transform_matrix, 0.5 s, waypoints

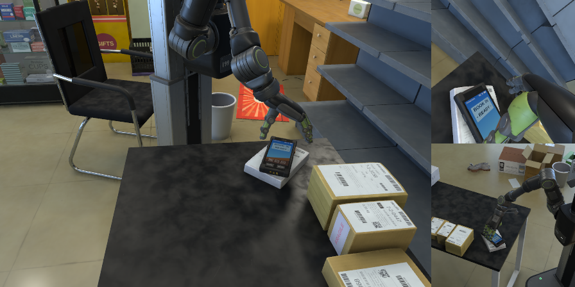R 454 -213 842, 6 -9 -99, 80 61 -1, 83, tips 12 -7 111, 26 112 104, 6 107 113, -12 106 108, -29 98 91. Camera 726 -867 1268, -51 66 -55, 79 61 1
matrix: -0.603 0.795 0.057 0.454 0.790 0.606 -0.093 -0.213 -0.109 -0.011 -0.994 0.842; gripper: 0.083; thumb: 0.012 -0.007 0.111; index: 0.026 0.112 0.104; middle: 0.006 0.107 0.113; ring: -0.012 0.106 0.108; little: -0.029 0.098 0.091

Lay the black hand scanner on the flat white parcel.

matrix: -0.604 0.795 0.053 0.453 0.790 0.606 -0.093 -0.212 -0.106 -0.014 -0.994 0.894; ring: -0.013 0.106 0.109
